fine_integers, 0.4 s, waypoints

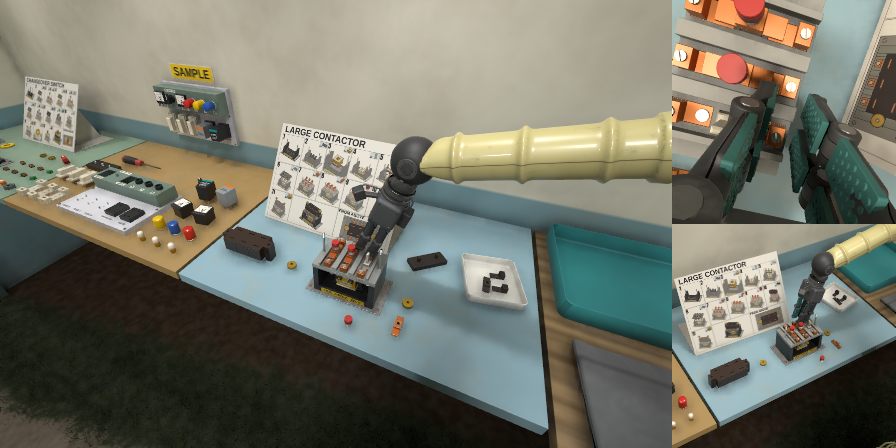R 666 106 122, 5 30 -95, 99 -14 1, 22. Base. Camera 134 25 579, 76 23 -60, 29 -96 0
66622,10573,12163,-22066,-19169,-3548,2207,0,0,0

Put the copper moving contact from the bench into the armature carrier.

66293,10431,17842,-22072,-19173,-3553,2210,2,0,5
